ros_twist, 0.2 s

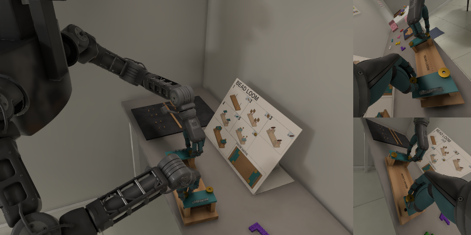R 524 -108 97, 0 0 -100, 36 93 -1, 19, tips 13 29 124, 23 63 125, 6 62 125, -10 40 60. L 525 109 96, -1 2 -100, -63 78 2, 19, tips 16 -29 125, 23 -62 125, 6 -63 125, -10 -40 60. Base. Camera 586 -791 866, -11 82 -56, 99 14 0

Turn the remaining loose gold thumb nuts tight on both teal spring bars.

right_twist: {linear: {x: -0.002, y: -0.001, z: -0.004}, angular: {x: -0.02, y: -0.03, z: -1.81}}
right_gripper: {position: 0.004}
right_thumb: {thumb_x: 0.000, thumb_y: 0.000, thumb_z: 0.000}
right_index: {index_x: 0.000, index_y: 0.000, index_z: 0.000}
right_middle: {middle_x: 0.000, middle_y: 0.000, middle_z: 0.000}
right_ring: {ring_x: 0.000, ring_y: 0.005, ring_z: -0.008}
left_twist: {linear: {x: 0.002, y: 0.001, z: -0.001}, angular: {x: -0.02, y: 0.01, z: -1.78}}
left_gripper: {position: 0.004}
left_thumb: {thumb_x: 0.000, thumb_y: 0.000, thumb_z: 0.000}
left_index: {index_x: 0.000, index_y: 0.000, index_z: 0.000}
left_middle: {middle_x: 0.000, middle_y: 0.000, middle_z: 0.000}
left_ring: {ring_x: 0.000, ring_y: -0.005, ring_z: -0.008}
cmd_vel: {linear: {x: 0.000, y: 0.000}, angular: {z: 0.00}}
